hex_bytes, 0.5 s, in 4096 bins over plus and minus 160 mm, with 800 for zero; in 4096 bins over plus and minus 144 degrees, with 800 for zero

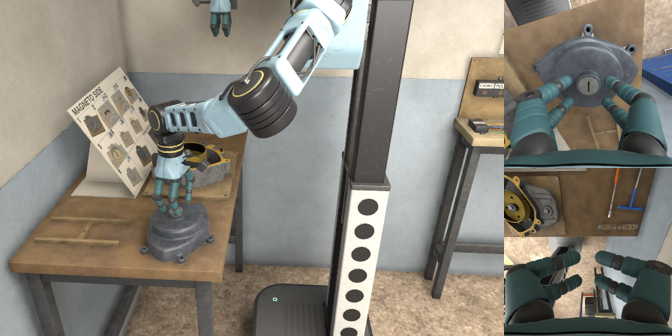R -99 314 1490, 1 100 -1, 6 1 100, 16, tips 19 -16 109, 19 16 109, -19 16 109, -19 -16 109. L -183 582 906, 0 100 0, -31 0 -95, 44, tips 18 30 131, 19 -30 131, -19 -30 131, -19 30 131. Base. Camera 1520, 0 47 88, 100 0 0

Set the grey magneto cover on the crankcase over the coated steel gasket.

800800800800800800DA88008008008008008008008008008008008008018048D58008008009B4800800800800800800800800800800800800800800800
